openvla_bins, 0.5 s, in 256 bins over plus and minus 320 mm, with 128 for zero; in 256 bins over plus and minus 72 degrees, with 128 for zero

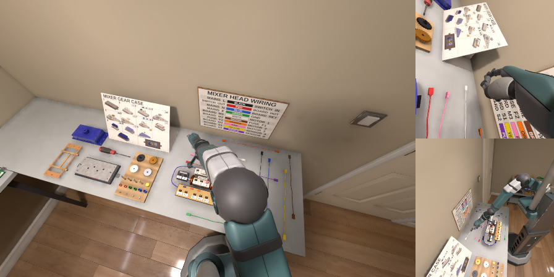R -54 35 879, 13 29 95, -52 -80 31, 0, tips 33 78 94, 28 110 121, 5 40 64. Base. Head 82 58. Camera 930, 0 -53 -85

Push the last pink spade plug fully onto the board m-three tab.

127 128 127 130 125 134 0 128 127 129 127 128 128 128 128 128 128 128 128 128 128
